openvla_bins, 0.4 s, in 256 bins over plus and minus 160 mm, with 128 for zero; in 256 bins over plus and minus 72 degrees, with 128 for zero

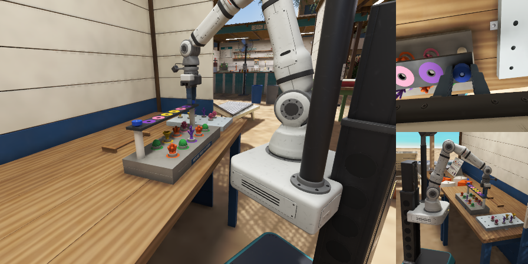R -29 -142 916, 2 95 31, 44 -28 85, 28. Base. Camera 314, -2 -95 -31

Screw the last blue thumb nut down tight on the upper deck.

128 127 128 128 128 128 89 128 128 128
